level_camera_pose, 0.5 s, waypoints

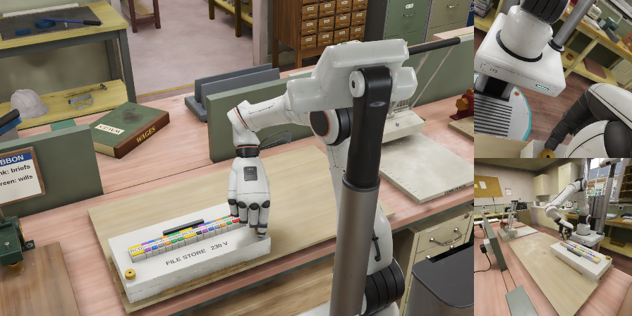R 35 904 1081, 1 100 1, 4 0 -100, 8, tips 23 45 176, 24 86 178, 9 64 89, -15 61 79, -31 60 72. Base. Camera 1009, -1 53 85, 100 3 0
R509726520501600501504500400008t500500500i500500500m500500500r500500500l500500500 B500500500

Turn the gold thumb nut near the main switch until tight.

R509726520501600500499500400001t501507498i500493498r500501500l501500500
